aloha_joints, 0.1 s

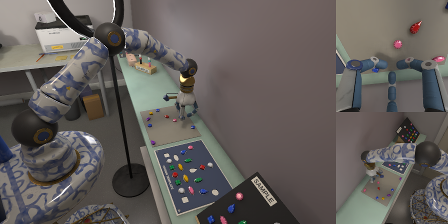R joints -5 50 -22 77 19 57 -46, 613 -83 874, -1 -1 -100, 90 44 -1, 22, tips 0 -19 132, 16 10 133, -16 10 133. Torso joints 523. Base. Camera 43 -568 1467, 55 58 -60, 73 -68 1
[-0.086, 0.874, -0.383, 1.340, 0.337, 1.000, -0.809, 0.16, 0.000, -0.019, 0.132, 0.016, 0.010, 0.133, -0.016, 0.010, 0.133, 0.523, 0.000, 0.000, 0.000]

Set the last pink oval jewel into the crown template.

[-0.124, 0.942, -0.333, 1.196, 0.297, 1.058, -0.862, 0.16, 0.000, -0.020, 0.133, 0.016, 0.010, 0.133, -0.016, 0.010, 0.133, 0.523, 0.000, 0.000, 0.000]
